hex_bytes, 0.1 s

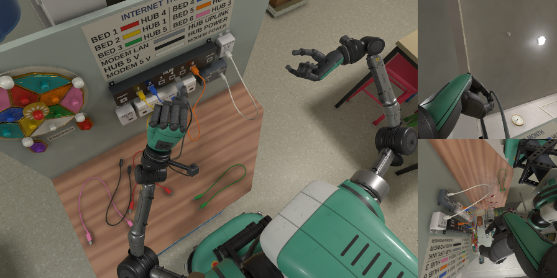R 322 642 548, -98 -13 14, -18 84 -52, 17, tips 15 24 124, 15 70 125, 7 43 75, -10 40 66, -22 39 59. L -12 498 318, 15 -37 92, -26 88 40, 1, tips 16 -35 124, 16 -58 126, 6 -45 63, -10 -43 56, -22 -42 51. Base. Camera 1099, 9 92 39, 100 -9 0

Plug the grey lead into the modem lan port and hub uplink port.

800800800800800800D1580080080080080080080080080080080080080080080084B7F2818800800800FFF800800800800800800800800800800800800800800800800800800
